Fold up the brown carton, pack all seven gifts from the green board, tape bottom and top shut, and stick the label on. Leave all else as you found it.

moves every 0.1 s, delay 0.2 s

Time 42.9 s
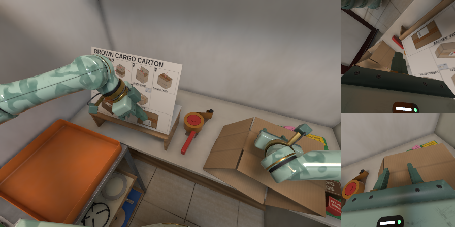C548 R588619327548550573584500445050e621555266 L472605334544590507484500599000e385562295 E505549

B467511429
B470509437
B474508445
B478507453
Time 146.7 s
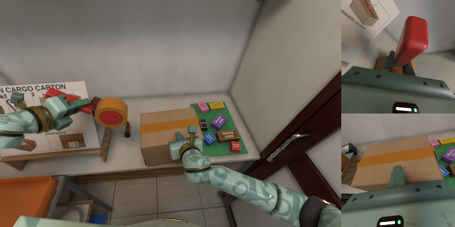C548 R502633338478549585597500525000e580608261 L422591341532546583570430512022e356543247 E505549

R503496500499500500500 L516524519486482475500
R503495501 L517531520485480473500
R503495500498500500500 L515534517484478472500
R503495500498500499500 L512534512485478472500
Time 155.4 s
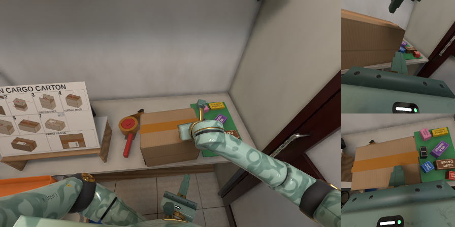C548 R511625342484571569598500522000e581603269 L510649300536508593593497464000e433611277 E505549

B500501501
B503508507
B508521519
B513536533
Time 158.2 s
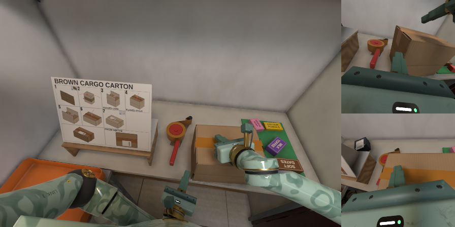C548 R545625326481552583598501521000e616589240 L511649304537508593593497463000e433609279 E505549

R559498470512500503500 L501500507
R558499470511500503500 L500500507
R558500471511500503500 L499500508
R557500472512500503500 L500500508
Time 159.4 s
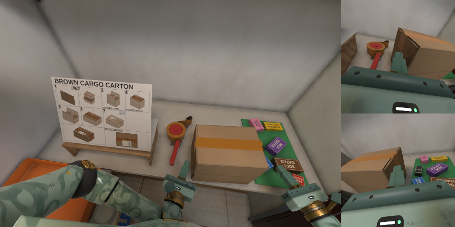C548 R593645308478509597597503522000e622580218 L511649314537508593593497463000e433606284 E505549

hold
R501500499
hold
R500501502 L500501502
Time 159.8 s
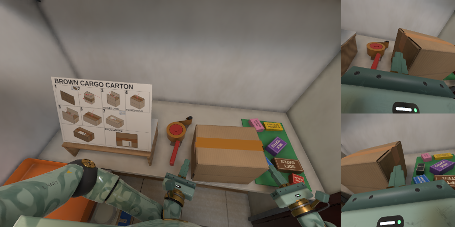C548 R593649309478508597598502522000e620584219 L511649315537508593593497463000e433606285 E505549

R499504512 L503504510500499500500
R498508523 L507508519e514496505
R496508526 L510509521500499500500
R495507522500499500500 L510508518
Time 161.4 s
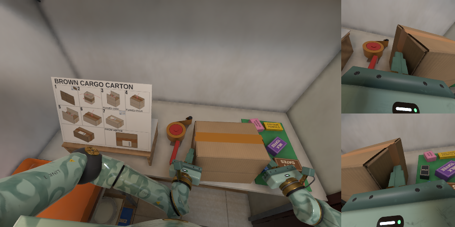C548 R588644323479526594598508520000e622581223 L516645327534527590594492467000e435598293 E505549

R492488508480498502500 L500487507481502501500
R492490507480499502500 L500489507480501500500
R493493506479499502500 L501492506480501500500
R493496506479499502500 L501494506480501500500
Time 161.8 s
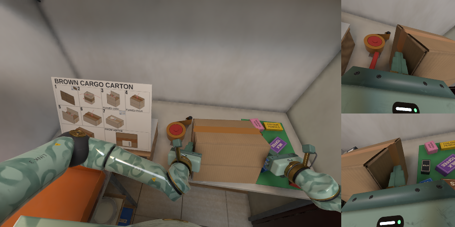C548 R586639327477551583597515517000e628569230 L515640330533551579594485470000e429590300 E505549

R493498505480498502500 L501495505480501500500
R492500505479498502500 L501497505480501500500
R492501505479499502500 L501500505480502500500
R492503504480499502500 L501502505480502500500
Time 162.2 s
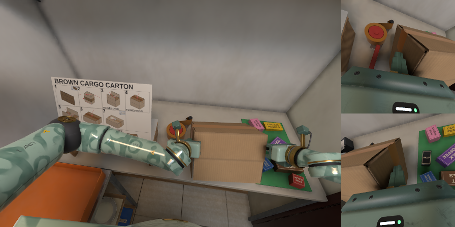C548 R585638330476572565597521512000e629559242 L514639333532572562595479476000e427582305 E505549

R492505504480498502500 L501504505480501500500
R492507505479498502500 L501506505480501500500
R492510505479499503500 L502508504480501499500
R492512505480500503500 L501510504480501499500
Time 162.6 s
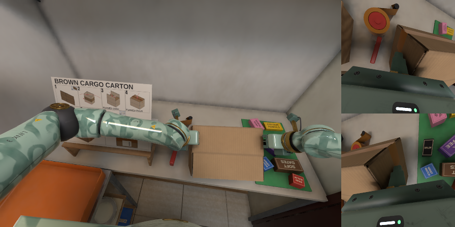C548 R584641332475587542597526505000e626555254 L513642335530587539595475482000e427576309 E505549

R492514505480500502500 L501513504479501500500
R492516505480499502500 L502515505480501500500
R493519505480499502500 L503519504480500499500
R492522505481499502500 L503522503481500499500
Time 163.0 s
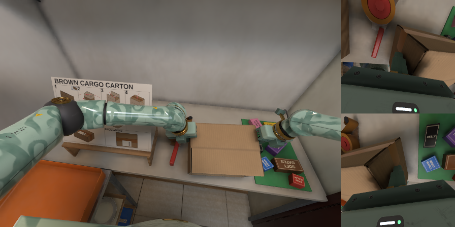C548 R583647334473595516596528497000e619557268 L512648338528595512596473490000e431574310 E505549

R492522503485500502500 L503522502485500499500
R493520502490500502500 L503519501490501499500
R494512500 L504511499
hold
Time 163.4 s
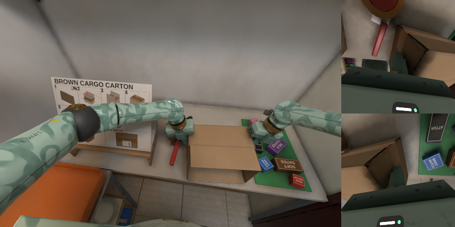C548 R582656336472596495596528491000e609564279 L511657339527596491596472496000e439579307 E505549

hold
hold
R505499496 L500502496
R515492492500500502522 L496501496499500499500
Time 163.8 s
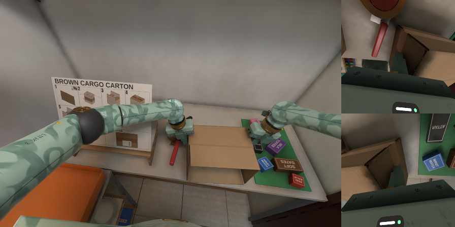C548 R582657336471596494596528491000e608565280 L511657340528596490596472496000e440579307 E505549

R516475487 L493500497
R507458483500500501534 L491498498
R499450480e525467478 L490498498
R494453477 L490498499
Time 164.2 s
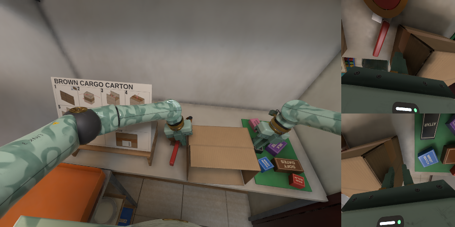C548 R587647332470595494595530491048e615559273 L509658339529595490596471497000e436579307 E505549

R490482470499500500500 L490498499
R489512466 L492498499
R492518475 L495499499
hold
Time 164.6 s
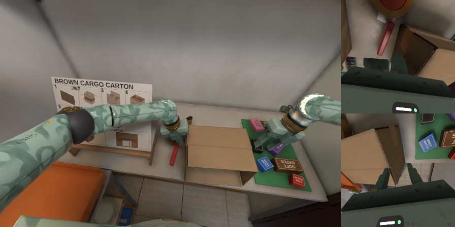C548 R583639320470595494595529491049e623553264 L505657339529595490596471497000e432579307 E505549

hold
hold
hold
hold
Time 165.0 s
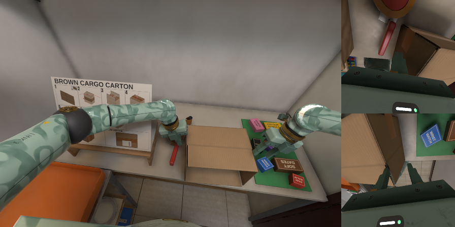C548 R582641318470595494595530491049e623553263 L505657338529595490596471497000e432579307 E505549

L500499499
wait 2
L500500499
hold
B499500500
B492500500
B482501500
B477501500
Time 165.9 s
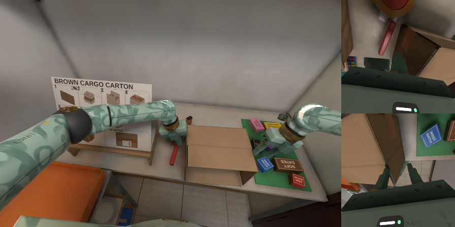C548 R582641318470595494595530491049e623553262 L505657338529595489596471497000e432579306 E505549

B483501500
hold
hold
hold
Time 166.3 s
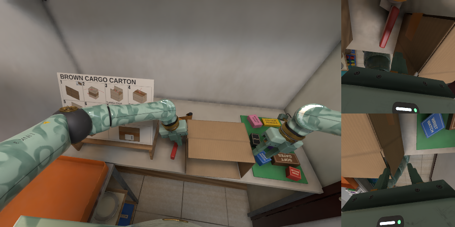C548 R583640319470595495595530491049e623553265 L505656339529595490596471496000e432579310 E505549

hold
hold
hold
hold
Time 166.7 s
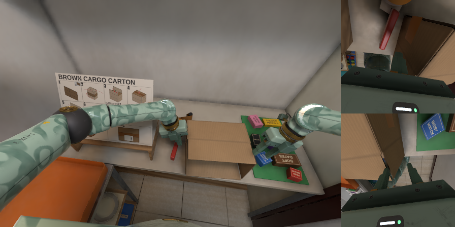C548 R582641318470595494595530491049e623553263 L505657338529595490596471497000e432579308 E505549

hold
hold
hold
hold
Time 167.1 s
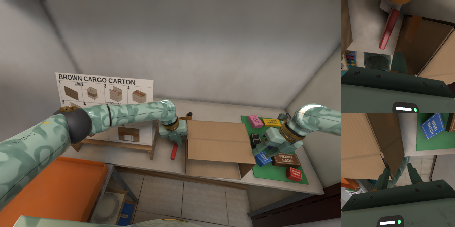C548 R582641318470595494595530491049e623553262 L505657338529595489596471497000e432579307 E505549

Re501508495
Re501514493
R500500499e501516492
Re500516493
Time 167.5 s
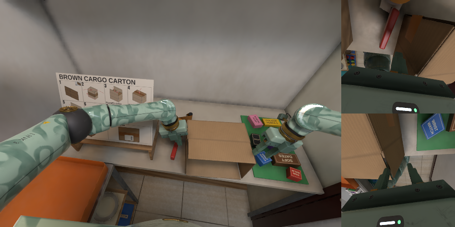C548 R582641318470595494595530491049e623556261 L505657338529595489596471497000e432579307 E505549

Re500516492
Re499516493
Re499514493
hold
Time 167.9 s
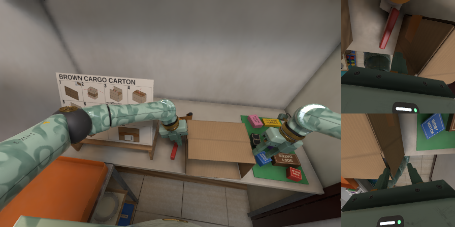C548 R583641318470595494595530491049e623563258 L505657338529595489596471497000e432579307 E505549

hold
hold
R506482498511501499500 L485499494512499501500
R514463496523503498500 L471498487524497501500
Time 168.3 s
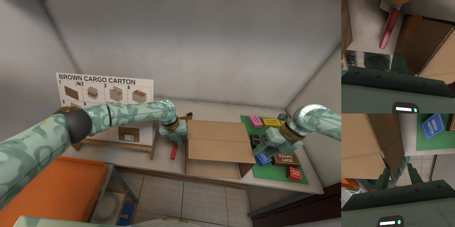C548 R583641318470595494595530491049e623565257 L505657338529595490596471497000e432579307 E505549

R521453492530504497500 L462495480531497500500
R527454492533504496500 L461494477534497499500e445511477
R524466492531503496500 L469494481532497499500e458521471
R511482491525502497500 L481495486527496500500
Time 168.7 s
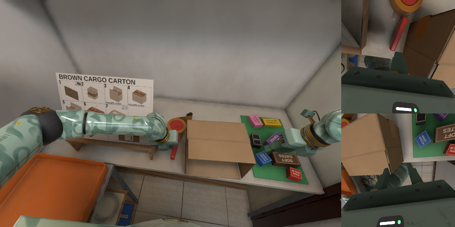C548 R591624316475592532596527497049e632552236 L491656332528592529596475489000e410579303 E505549

R500494490521503497500 L488497490523496501500
R495500489519503497500 L491498490521497501513
R490505488516502497500 L496498490518497501500
R486509489514501497500 L501499491516497502500
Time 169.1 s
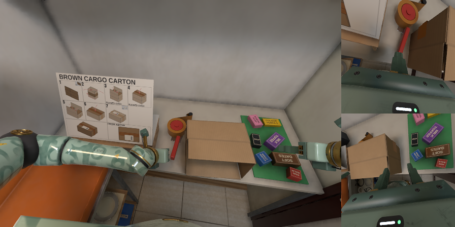C548 R593620311482578561598522501049e632542222 L484654326526576560597479485011e402589293 E505549

R485511491513502497500 L504500493515497502500
R485511492513502497500 L504500492515497502500
R485515492516503497500 L508500490518497502515
R484523491520504496500 L517501487522496502500
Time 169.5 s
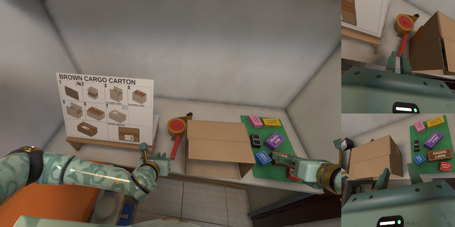C548 R587625307487566574599517502049e632545222 L485654322522561576598484485013e405597286 E505549

R482529491524504495500 L525501485526494503515
R484537495528505494500 L532501482530493504500
R487544500530506493500e472578530 L538502479532493505507e566530464
R490547505530506493500e461580523 L542506480527494504500e571520465
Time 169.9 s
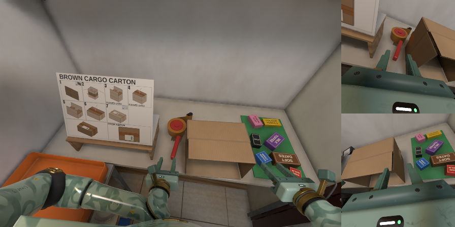C548 R581637304497540592600509500049e629564232 L495654317514531594599493488043e421610275 E505549

R494546510529505493500e452576514 L544509485520496502500e571510468
R498534508521504495500 L532509492512498501500
R500515504510503497500 L514505497504499501500
hold
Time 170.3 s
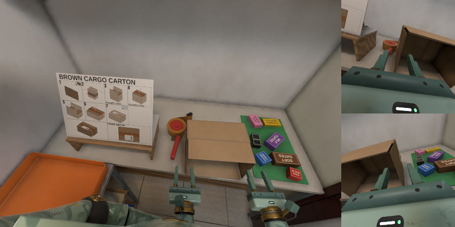C548 R578656306505502600600501495049e612594239 L511657310507500600600499493050e448616262 E505549

hold
hold
hold
hold
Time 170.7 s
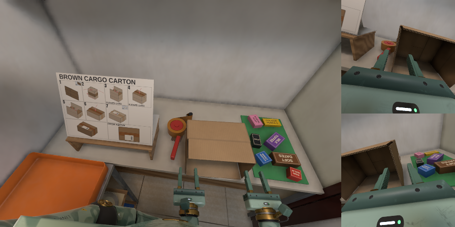C548 R578656307507500600600500493049e611595239 L512657310507500600600500493050e449616261 E505549

R501500501 L499500501
hold
hold
L500500500
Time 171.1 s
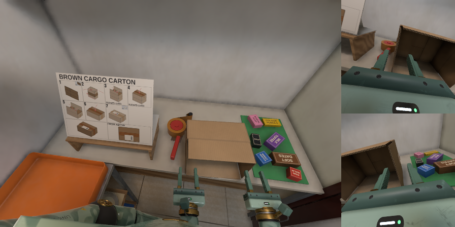C548 R579656307507500600600500493049e611595239 L512657310507500600600500493050e449616261 E505549

hold
R499500502 L499500502
R496500509500501498500 L497499511500501498500
R494499517500501497500 L495499521500501497500
R496499522500501498500 L497499526500501498500
